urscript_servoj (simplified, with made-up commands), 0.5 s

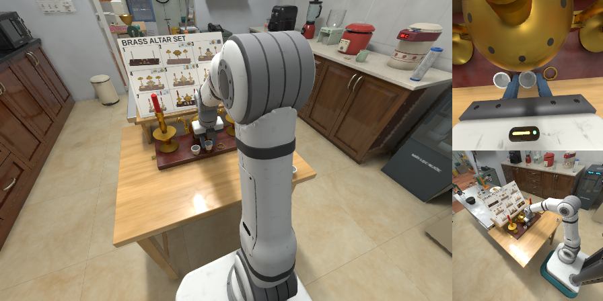R joints 4 13 112 0 45 -2, 548 -34 64, 17 -1 -99, -4 -100 0, 35. Torso joints 273. Base. Head -23 43. Camera 0 118 550, 67 -29 -68, -39 -92 0
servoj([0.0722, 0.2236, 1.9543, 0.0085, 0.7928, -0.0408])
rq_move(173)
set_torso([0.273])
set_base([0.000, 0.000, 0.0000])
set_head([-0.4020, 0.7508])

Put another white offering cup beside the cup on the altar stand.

servoj([0.0710, 0.2344, 1.9688, 0.0081, 0.7672, -0.0396])
rq_move(254)
set_base([0.000, 0.000, -0.0001])
